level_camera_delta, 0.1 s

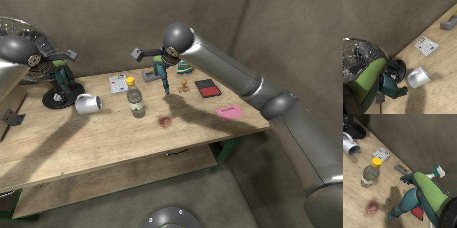R -36 353 447, 0 100 0, -37 0 93, 96, tips 15 -12 123, 21 106 124, 4 106 125, -13 107 122, -28 104 102. L -404 370 442, -10 99 0, 28 3 -96, 42, tips 15 -18 124, 24 -74 126, 6 -75 125, -10 -40 67, -21 -39 60. Camera 566, 0 78 63, 100 0 0

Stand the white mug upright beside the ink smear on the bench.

R500500500500500500500 L509528530501503505495t500498500i500503500m501504500r500500500l500500500
